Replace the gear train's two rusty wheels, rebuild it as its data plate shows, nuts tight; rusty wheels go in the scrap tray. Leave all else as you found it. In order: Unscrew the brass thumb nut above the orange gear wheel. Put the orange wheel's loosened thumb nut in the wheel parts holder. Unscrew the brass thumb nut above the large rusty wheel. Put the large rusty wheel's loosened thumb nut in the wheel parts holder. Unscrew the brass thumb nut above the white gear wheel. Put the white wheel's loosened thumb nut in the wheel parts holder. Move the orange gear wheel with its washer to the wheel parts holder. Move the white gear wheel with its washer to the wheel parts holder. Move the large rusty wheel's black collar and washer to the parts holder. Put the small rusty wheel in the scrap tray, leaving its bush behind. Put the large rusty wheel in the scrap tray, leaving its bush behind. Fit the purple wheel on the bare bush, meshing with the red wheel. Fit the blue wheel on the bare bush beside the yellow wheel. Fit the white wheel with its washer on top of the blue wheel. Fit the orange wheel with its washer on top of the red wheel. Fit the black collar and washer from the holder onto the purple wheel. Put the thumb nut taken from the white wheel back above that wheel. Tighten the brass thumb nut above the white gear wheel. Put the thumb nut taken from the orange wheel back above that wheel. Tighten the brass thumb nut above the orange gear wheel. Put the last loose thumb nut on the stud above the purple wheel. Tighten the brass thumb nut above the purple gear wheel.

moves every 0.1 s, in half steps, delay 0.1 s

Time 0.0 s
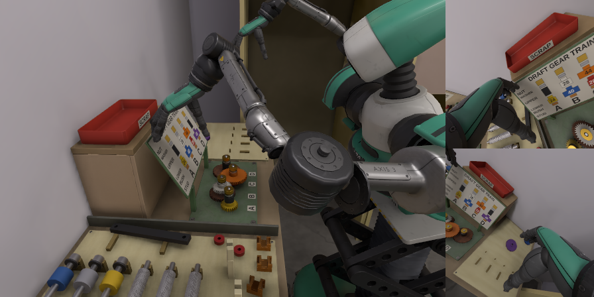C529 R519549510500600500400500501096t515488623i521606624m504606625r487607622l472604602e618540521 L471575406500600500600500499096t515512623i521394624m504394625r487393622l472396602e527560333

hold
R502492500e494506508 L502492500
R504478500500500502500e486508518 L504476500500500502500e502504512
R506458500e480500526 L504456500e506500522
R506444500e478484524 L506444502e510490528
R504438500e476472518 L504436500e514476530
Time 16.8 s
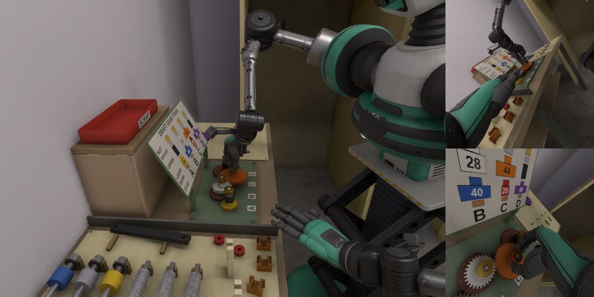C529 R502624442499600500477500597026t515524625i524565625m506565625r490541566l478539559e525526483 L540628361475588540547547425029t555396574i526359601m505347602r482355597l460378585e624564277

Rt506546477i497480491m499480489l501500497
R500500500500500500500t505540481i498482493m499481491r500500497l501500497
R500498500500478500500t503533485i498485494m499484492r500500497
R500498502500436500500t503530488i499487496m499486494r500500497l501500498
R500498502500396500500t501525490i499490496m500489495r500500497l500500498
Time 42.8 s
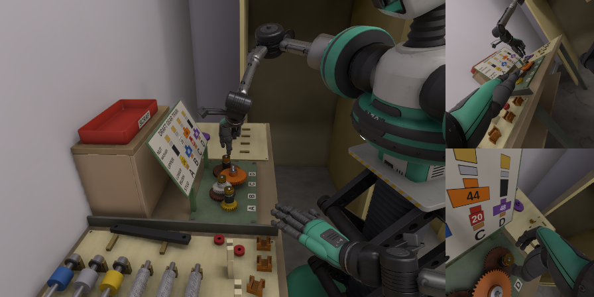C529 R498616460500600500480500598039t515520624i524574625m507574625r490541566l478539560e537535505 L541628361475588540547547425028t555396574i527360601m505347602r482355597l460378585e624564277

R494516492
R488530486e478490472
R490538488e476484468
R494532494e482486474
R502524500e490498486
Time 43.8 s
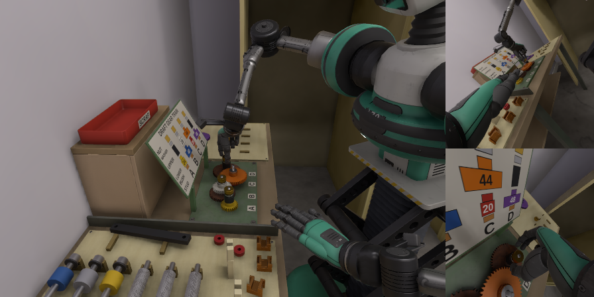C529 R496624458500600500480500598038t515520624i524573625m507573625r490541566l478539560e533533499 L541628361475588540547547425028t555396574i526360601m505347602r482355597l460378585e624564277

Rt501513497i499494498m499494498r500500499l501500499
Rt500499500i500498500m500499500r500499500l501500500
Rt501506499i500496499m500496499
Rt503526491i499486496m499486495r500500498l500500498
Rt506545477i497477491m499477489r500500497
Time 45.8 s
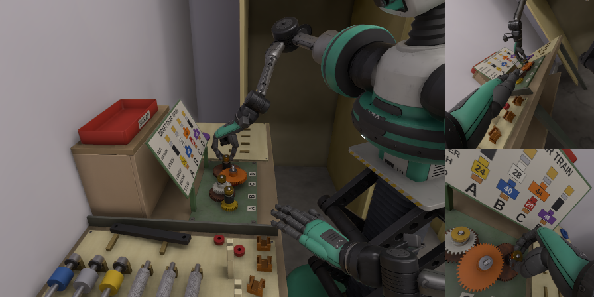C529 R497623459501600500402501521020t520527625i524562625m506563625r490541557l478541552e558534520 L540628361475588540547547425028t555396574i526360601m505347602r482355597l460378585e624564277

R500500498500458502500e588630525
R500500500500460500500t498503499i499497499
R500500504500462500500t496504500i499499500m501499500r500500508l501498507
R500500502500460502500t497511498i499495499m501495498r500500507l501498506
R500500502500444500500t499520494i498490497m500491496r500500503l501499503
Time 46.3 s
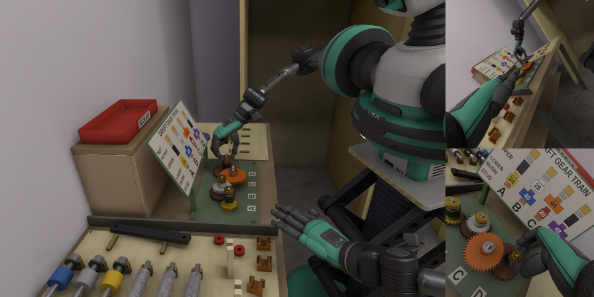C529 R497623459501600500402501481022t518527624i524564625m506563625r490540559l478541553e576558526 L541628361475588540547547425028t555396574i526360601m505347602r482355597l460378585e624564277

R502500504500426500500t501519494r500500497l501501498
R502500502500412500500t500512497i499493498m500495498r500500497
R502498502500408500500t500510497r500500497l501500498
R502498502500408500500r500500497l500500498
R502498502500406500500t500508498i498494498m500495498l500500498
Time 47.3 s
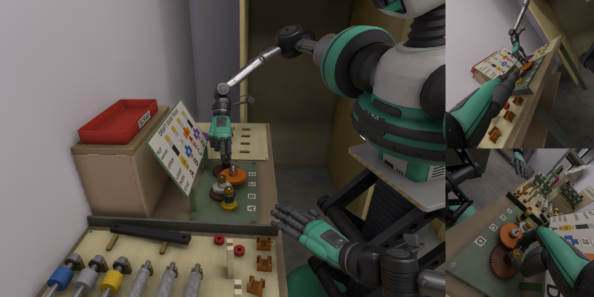C529 R497623459499600500516500401019t518531624i524565626m506565625r490541557l479541552e552535516 L540628361475588540547547425028t555396574i526359601m505347602r482355597l460378585e624564277

R502496504502376498500t502513496r500502499
R502496506502376498500
R502496506504382500500t502511497i498491497m500491496
R504496508502420500500t501504499i499497499m500497499r500499500
R502496508504464498500t501500500i500501500m500501500
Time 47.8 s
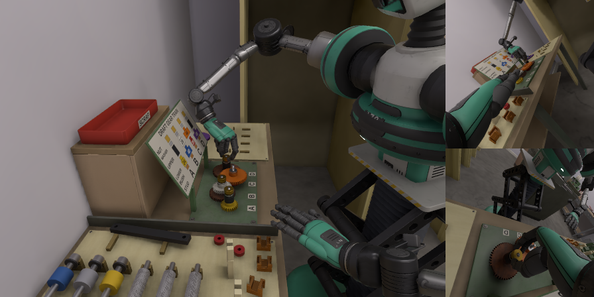C529 R497623459499600499589500454018t517530624i524564625m506564626r490543556l478542551e535532502 L540628361475588540547547425029t555396574i526359601m505347602r482355597l460378585e624564277

R502496508t500499500i500502500m500502500
Ri500503500m500502499
R502498504502500500500t500498499i500504500m500501499
Rt500497500i500504500m500503500
hold
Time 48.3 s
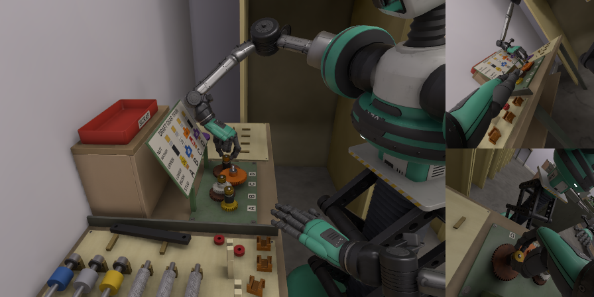C529 R497623460500600500595500469024t517528624i524567625m505568625r490542556l478542551e533532499 L541628361475588540547547425029t555396574i526359600m505347602r482355597l460378585e624564277

Ri500502500r500499502l500499501
Rt499499500m501501500r500499504l500498503
R502500498t499499500l501497504
Rt498499500m501500499r500499506l501499505
Rt499499500
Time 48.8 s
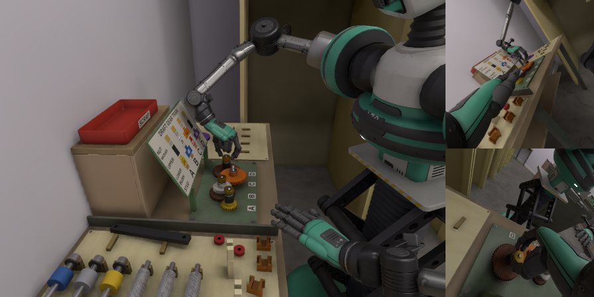C529 R497623460500600500595500469030t516525624i524570625m506571626r490541560l479539554e533532499 L540628361475588540547547425029t555396574i526359600m505347602r482355597l460378585e624564277

Rr500500504l500500503
Rr500500502
Rr500500502l500500502
R500502498500520500500
R498508494500564500500l500500501
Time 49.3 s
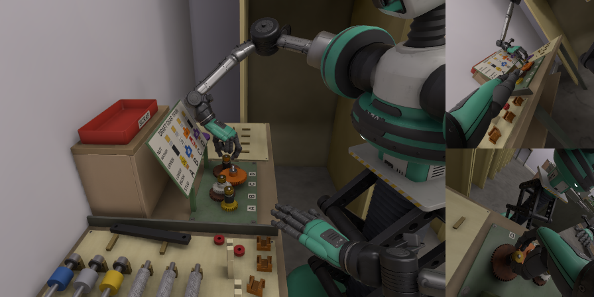C529 R497623460500600500595500468030t516524624i524570625m506570625r490540565l479539559e533532499 L540628361475588540547547425029t555396574i526359600m505347602r482355597l460378585e624564277

R498512494500602500500
R500506498498618500500
R502500500498622500500
R502498500498624500500e601518576
R502498498500618500500
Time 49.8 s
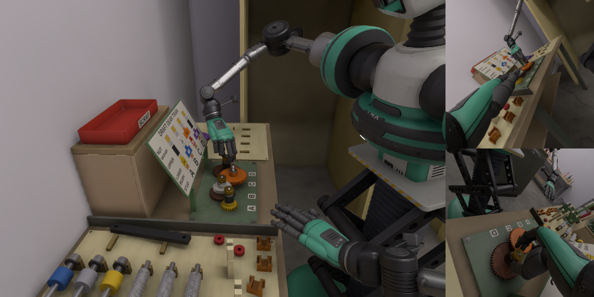C529 R497624459501600501536500407030t516524624i524570625m506570625r490540566l478539559e546535512 L540628361475588540547547425029t555396574i526359600m505347602r482355597l460378585e624564277

R500498498500604502500
R502502496500592500500e597574547
R500500494498588500500e601608532
R498498496500590500500
R496494496500592502500e576602503
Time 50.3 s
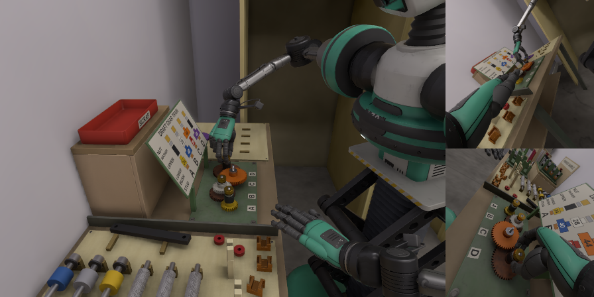C529 R497625459501600500453500412030t516524624i524570625m506570625r490540566l478539559e570548526 L540628361475588540547547425029t555396574i526359600m505347602r482355597l460378585e624564277

R498498504502598500500e570614487
R498498502500604502500e554622469
R498500500500612500500 Li500498497
R498500500502618500500e489588456
R496500502502622500500
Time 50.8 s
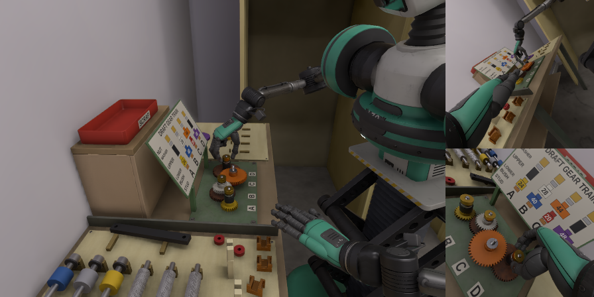C529 R497624458501600499402500479031t515524624i524570625m506570625r490540566l478539559e584575522 L541628361475588540547547425029t555396574i526359600m505347602r482355597l460378585e624564277

R498498502502624500500e439594427
R500498502502600498500
R502500502502564498500
R502502504502534498500
R502502504502524498500
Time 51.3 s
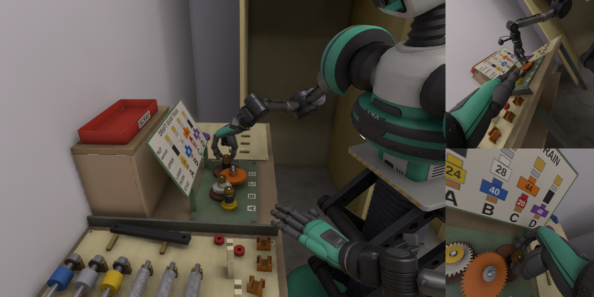C529 R496624457499600499418500557031t515524624i524570625m506570625r490540566l478539559e573596506 L540628361475588540547547425028t555396574i526360601m505347602r482355597l460378585e624564277

R502500504502522498500
R500500502502522498500
R500502502500522498500
R500500500500522500500e486508482
R502500500500522500500
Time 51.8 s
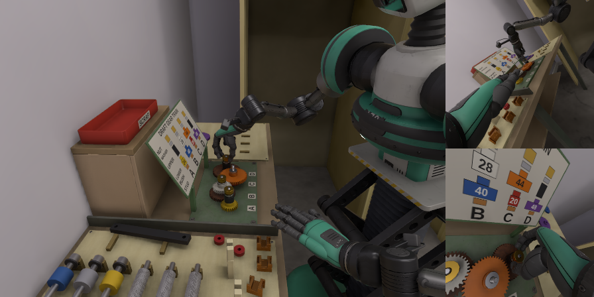C529 R496624458500600499429500570031t515524624i524570625m506570625r490540566l478539559e570599501 L540628361475588540547547425028t555396574i526360601m505347602r482355597l460378585e624564277

R498496490500518500500e468488496
R496498486500518500500t500499500e429420545
R498500502502526500500t500504500i500495500m500496500e415384563
R502502514500536498500m500499500e423384547
R504502508498540496500i500495500m500501500e430404519
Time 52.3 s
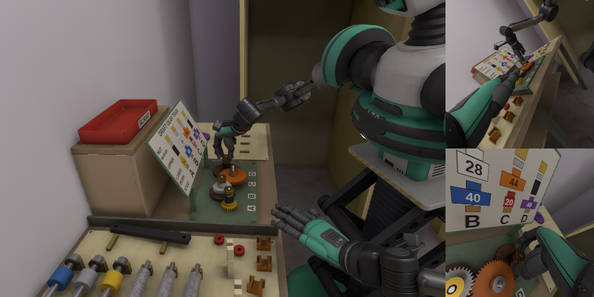C529 R496624457499600501444499583028t516526624i524568625m506569625r490540566l478539559e558587506 L540628361475588540547547425028t555396574i526360601m505347602r482355597l460378585e624564277

R502496502498540498500t499503500i500497500e434410505
R500498502500540498500t500505499i499497499m500495499e444424495
R500498502500538500500t502522492i498489496m499486495r500500498l501500498e454438489
R500498500500532500500t505538481i497481492m499478491r500500497e466456489
R502498500500518500500t504532486i498484494m499483493l501501497
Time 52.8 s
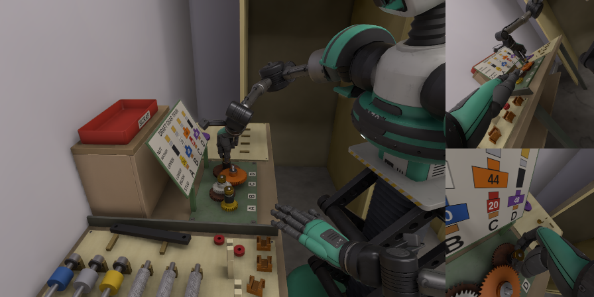C529 R496624458499600500475500597018t516532623i524563624m506568624r490540565l479539558e544567507 L540628361475588540547547425028t555396574i526360601m505347602r482355597l460378585e624564277

Rt503531485i498485494m500483493r500500497
Rt502532484i497485494m500481492r500500497l500500498
Rt501534483i496483494m499478491l500500498
R502496502500494498500t500529487i497486495m499481493r500500497l500500498
R504498502500458498500t499524490i498488496m499484494l500501498
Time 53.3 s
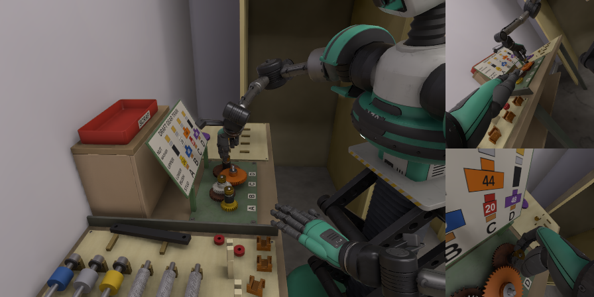C529 R496624458499600500481500598014t518534623i523560624m505567625r490540561l479540555e541564506 L540628361475588540547547425028t555396574i526360601m505347602r482355597l460378585e624564277

R506498502500414500500t498519493i499492497m501487496r500501497l500501498
R506498502500384502500t496513496i499496499m501491497l500501498
R504500502502374502500t495508498i499499500m501493498l500501498
R504500502502374500500t495506498i499501500m501495498r499501498
R502500504502374500500t495504499i500502501m501497499
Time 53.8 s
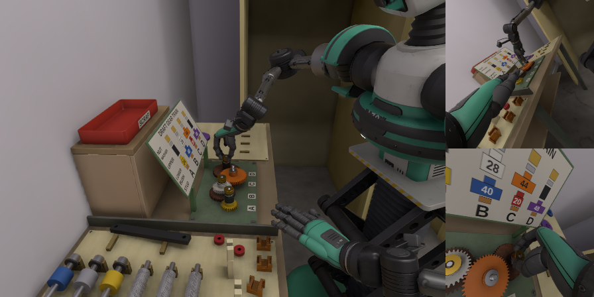C529 R496624458500600500417500555017t517531624i524560624m506566625r491541557l478541552e553558517 L541628361475588540547547425028t555396574i526359601m505347602r482355597l460378585e624564277

R502500504502380502500t496504499r499502499
R502502504500388502500t496508498i500499500m500496499r500501500
R500502504500400502500t496512496i499496498m500495498
R498502504500412502500r500501500
R496502504500420502500t497510497i499497499
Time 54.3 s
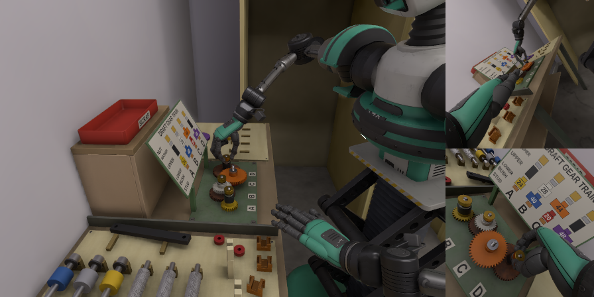C529 R498624458502600500406501467018t515530624i524561625m507566625r490542556l478542551e572546526 L541628361475588540547547425028t555396574i526359601m505347602r482355597l460378585e624564277

R496500504500424502500t498515495i499496499m499493498
R496500504500424502500t499521493i499493498m499490497
R494500504500424504500t499523492i499492498
R494500502500424504500t498522492
R492500502500414504500t497519493i499494498
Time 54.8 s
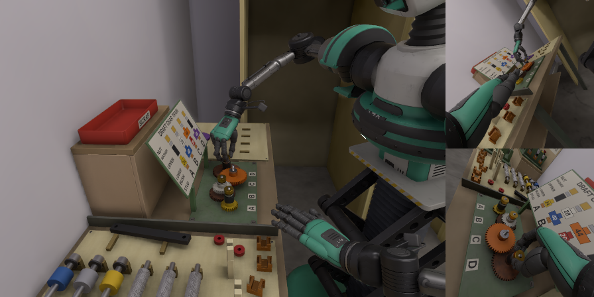C529 R498624459501600500443501418016t516531624i524560625m506566625r490543556l478542551e572545526 L541628361475588540546547425028t555396574i526359601m505347602r482355597l460378585e624564277

R492500500500398502500t497516494i499495498m500492497
R492500500498386502500t496513496i499497499m500493498e424532469
R490498498498378502500t496511497i499498500m500494498e415536459
R490498498500376504500i499499500e407534447
R492500496500374502500t495511497m500495498e409536439
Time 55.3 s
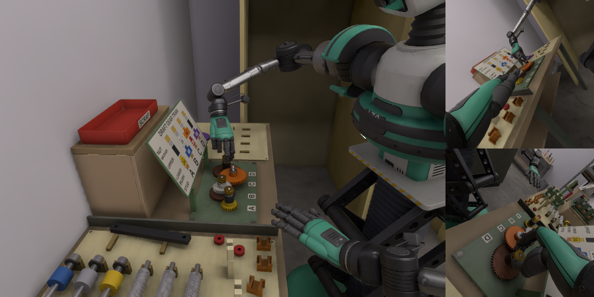C529 R498624459501600500528500404018t517530624i524561625m506566625r490543556l478542551e559552521 L541628361475588540546547425029t555396574i526359601m505347602r482355597l460378585e624564277

R492498494500374502500t494509497e415528435
R492500492500374502500t494508497i500498499m500496498e421522433
R494500492500400502500t497504499i500499500m500498500
R496498490500444500500t500500501i500499500m500499500
R498500490500506500500t500499500i499501500m500501500
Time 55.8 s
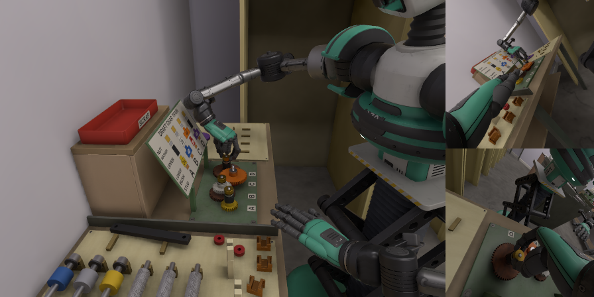C529 R497624460500600500594500465019t517530624i524562625m507567625r490543556l478542551e540558507 L540628361475588540547547425029t555396574i526359600m505347602r482355597l460378585e624564277

R500504492498564500500t499498500i499501500
R500504496498602502500t498499499i499501499m500503500
R502502498500618500500t499498499i500502499m500503500
R502500498500622500500t500498500i500503500
R502500498498622500500t500498500
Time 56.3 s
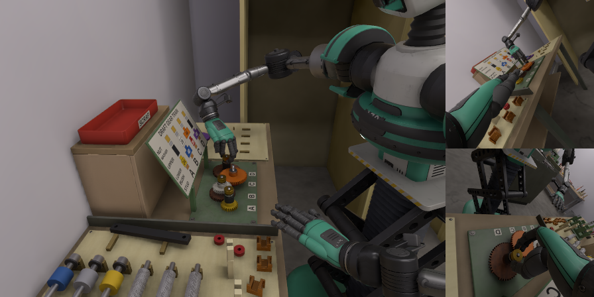C529 R497624458501600501552501415027t516526624i524566625m507569625r490543556l478542551e548557514 L540628361475588540547547425029t555396574i526359600m505347602r482355597l460378585e624564277

R502500500498620502500i500501500
R502500500500616502500
R500500498500608502500i500502500r500499502l500499501
R500500498498592502500r500498503l501498503
R500500498498580502500r500498503
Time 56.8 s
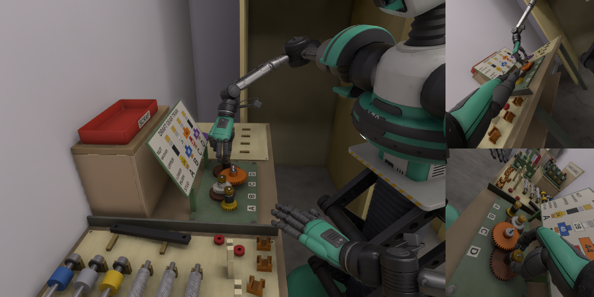C529 R497624459501600501458501409030t516524624i524568625m507570625r490542557l478541552e568548525 L541628361475588540547547425029t555396574i526359600m505347602r482355597l460378585e624564277

R502500500500574500500r500498503
R500498498500572500500t499500500r500498503l500499502
R500498498500572500500r500498503l500499503
R498498498500574500500r500500502l501499503
R498498500500580502500r500500502l501500502
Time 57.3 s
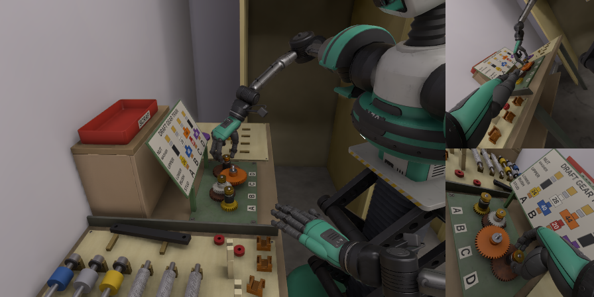C529 R497624458501600500413501451030t515524624i524569625m507570625r490539562l478539556e573545527 L541628361475588540547547425029t555396574i526359600m505347602r482355597l460378585e624564277

R496498500500594502500r500500502l501500502
R498498500500606502500r500500502
R498498500500614500500e422544469
R498498500500620500500r500501501l500500501
R496496500500622500500r500501501
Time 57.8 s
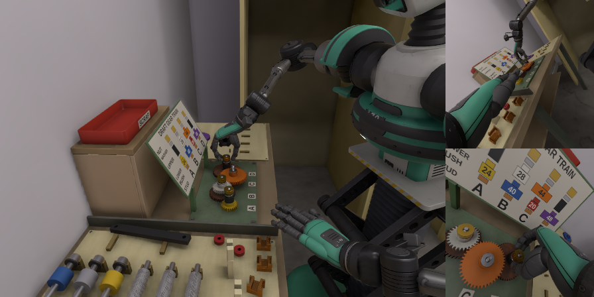C529 R497624458500600499406501533030t515524624i524569625m507570625r490539565l479539559e564552523 L541628361475588540547547425029t555396574i526359600m505347602r482355597l460378585e624564277

R500500500500624498500t500503500i500496500m500496500
R498500500502624498500t500504500i500495500m500495500
R500500498502610498500t500504500i500495500e431540433
R502500498502568498500t500504500m500501500
Rt500505499i499497499m500496499
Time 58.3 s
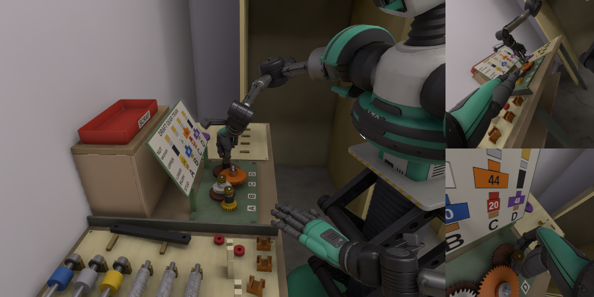C529 R496623458499600500476500597023t515528624i524564626m507567626r490540566l479539559e543563508 L540628361475588540547547425029t555396574i526359600m505347602r482355597l460378585e624564277

Rt501518494i498491497m499489496r500500498l500501498
R502500500500500498500t502523492i498488496m499486495r500500497l501500497
R502498498500498498500t502521492m499488495l501500497
R502498500500466498500t502523491i499488496m499487494r500500497l501501497
R502500500500422500500t502522491r500500497l501500497
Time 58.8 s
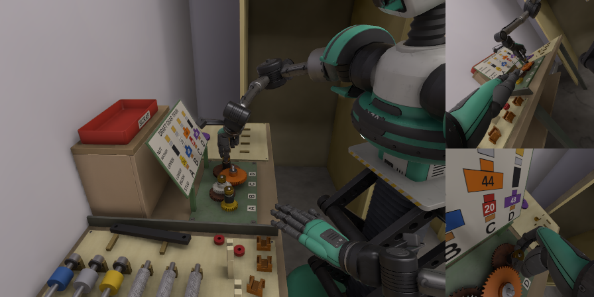C529 R496624458500600500479500598017t516532623i523562625m506566625r490540563l479539556e541564506 L540628361475588540547547425029t555396574i526359600m505347602r482355597l460378585e624564277

R502498500500390500500t501520492i498489496m500488495l500500498
R502500502500378500500t500518493i498491497m500490496r500500497l500500498
R502500502500376500500t499516495i498493498m501491497l500501498
R502500502500376500500t499515495i499494498m500492497r500501497
R500500502500380500500t499514495m500493497 Li500500499
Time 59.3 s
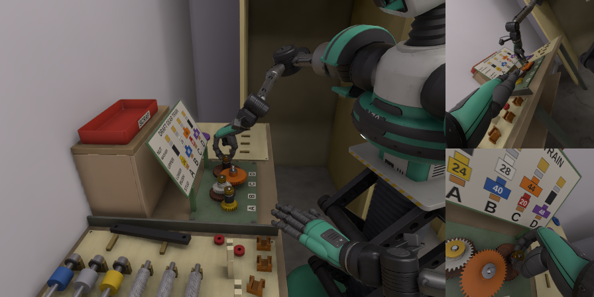C529 R497624458501600500405501530017t516531623i523561625m506565625r491540558l479540553e562553522 L541628361475588540547547425029t555396574i526359600m505347602r482355597l460378585e624564277

R500500502500386500500t499513496i499495498m500494498l500501499
R500500504500396502500t499514496r499501499
R498500504498410502500t499519494i499493498m500492497 Li501496495
R498502504498422500500t500521492i499492497m500490496r499501499l500501499
R496500502498428500500t500523492i499490497m500488496r500501499
